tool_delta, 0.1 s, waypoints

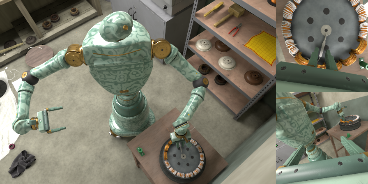R -482 1061 429, 94 18 29, 26 13 -96, 110. L 192 1259 319, 7 96 -27, -98 2 -20, 21. Base. Camera 1380, -4 88 48, 100 5 0

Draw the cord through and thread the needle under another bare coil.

R500499501500501500500 L497500502500500500479 B500500500
